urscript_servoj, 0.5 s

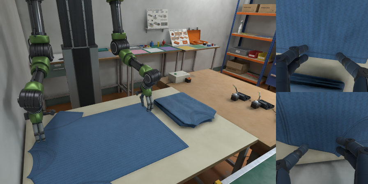R joints 10 6 71 -11 -110 -15, 424 -302 39, 8 -3 -100, 99 9 8, 59, tips 0 -39 145, 12 38 146, -12 38 146. L joints 14 1 77 -7 -113 -11, 388 309 41, 8 1 -100, -99 -7 -8, 59, tips 0 39 146, 12 -38 147, -12 -38 147. Torso joints 811. Base. Camera 1237 -155 623, -81 39 -44, 42 91 2
servoj([0.1704, 0.1028, 1.2330, -0.1890, -1.9252, -0.2531]) # right
rq_move(135) # right
set_thumb([0.000, -0.039, 0.145]) # right
set_index([0.012, 0.038, 0.146]) # right
set_middle([-0.012, 0.038, 0.146]) # right
servoj([0.2494, 0.0169, 1.3420, -0.1156, -1.9670, -0.1951]) # left
rq_move(135) # left
set_thumb([0.000, 0.039, 0.146]) # left
set_index([0.012, -0.038, 0.147]) # left
set_middle([-0.012, -0.038, 0.147]) # left
set_torso([0.811])
set_base([0.000, 0.000, 0.0000])

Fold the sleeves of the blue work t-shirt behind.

servoj([0.1734, 0.1438, 1.1225, -0.2032, -1.9325, -0.2567]) # right
rq_move(134) # right
servoj([0.2395, 0.0493, 1.2407, -0.1247, -1.9703, -0.1803]) # left
rq_move(134) # left
